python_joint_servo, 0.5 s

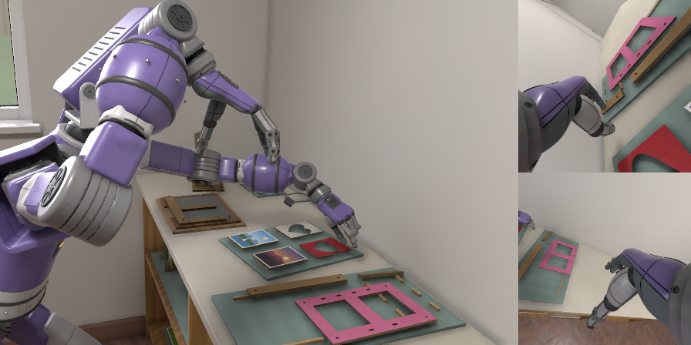R joints 140 59 -52 110 90 -115 48, 425 -256 447, 0 0 -100, 100 0 0, 96, tips 15 -12 123, 21 106 124, 4 106 125, -13 107 122. L joints 96 33 -56 46 102 -47 -82, 741 228 76, 47 -2 -88, -39 89 -23, 20, tips 15 -22 125, 15 -71 126, 6 -43 74, -10 -40 66. Torso joints 384. Base. Camera 434 -1076 661, 4 96 -29, 100 -3 4
right.servo_j([2.444, 1.026, -0.902, 1.920, 1.566, -2.010, 0.841])
right.gripper.move(0.096)
right.move_thumb(0.015, -0.012, 0.123)
right.move_index(0.021, 0.106, 0.124)
right.move_middle(0.004, 0.106, 0.125)
right.move_ring(-0.013, 0.107, 0.122)
left.servo_j([1.668, 0.574, -0.983, 0.802, 1.784, -0.825, -1.423])
left.gripper.move(0.020)
left.move_thumb(0.015, -0.022, 0.125)
left.move_index(0.015, -0.071, 0.126)
left.move_middle(0.006, -0.043, 0.074)
left.move_ring(-0.010, -0.040, 0.066)
torso.move(0.384)
base.move(0.000, 0.000, 0.000)

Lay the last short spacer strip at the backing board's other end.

right.servo_j([2.445, 1.028, -0.902, 1.920, 1.567, -2.011, 0.841])
left.servo_j([1.666, 0.576, -0.983, 0.809, 1.783, -0.823, -1.419])
left.move_index(0.014, -0.071, 0.126)
base.move(0.036, 0.060, -0.144)
